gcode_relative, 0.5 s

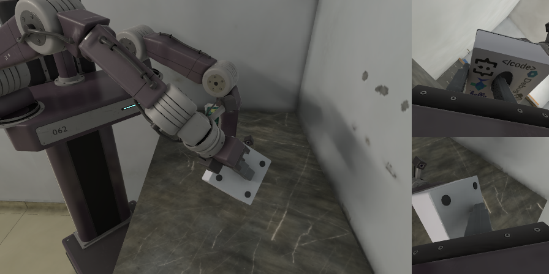R 562 150 202, 19 61 -77, 97 1 25, 0. L 535 179 148, 77 -54 33, -62 -55 55, 44. Camera 847 -240 611, -62 57 -55, 68 74 0

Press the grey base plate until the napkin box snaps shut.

T1 G91 G1 X-10.7 Y5.8 Z-10.2
T2 G91 G1 X0.0 Y0.0 Z0.0 A0.0 B0.0 C0.0 S30.0
